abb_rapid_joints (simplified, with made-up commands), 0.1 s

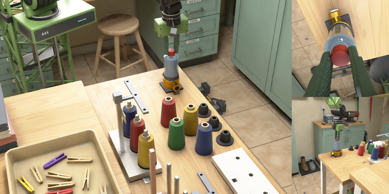R joints -8 39 96 0 46 29, 880 110 150, 0 0 -100, -36 -93 0, 27. Torso joints 611. Base. Camera 1866 -764 930, -64 49 -60, 63 78 -4
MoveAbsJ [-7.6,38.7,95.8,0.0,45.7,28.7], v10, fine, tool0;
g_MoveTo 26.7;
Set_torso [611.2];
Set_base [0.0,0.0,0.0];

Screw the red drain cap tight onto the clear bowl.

MoveAbsJ [-7.6,38.7,95.8,0.1,45.7,49.1], v10, fine, tool0;
g_MoveTo 0.0;
Set_base [0.0,-0.1,0.0];
